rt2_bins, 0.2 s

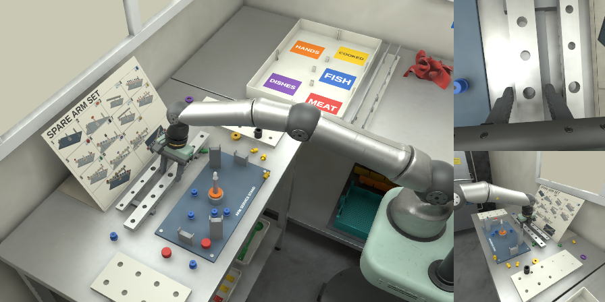R 758 191 28, 7 26 -96, 100 -1 7, 46. Camera 181 891 1089, 32 -60 -73, -88 -48 0

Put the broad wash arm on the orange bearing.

0 128 128 128 128 128 128 242
